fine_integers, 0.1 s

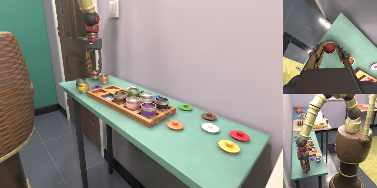R 537 292 59, -1 0 -100, 72 -69 0, 49. Camera 184 -646 275, 56 75 -35, 81 -59 4
53653,29160,5889,28874,12364,-101,4854

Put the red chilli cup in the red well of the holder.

53646,27605,8946,28877,12358,-95,4474
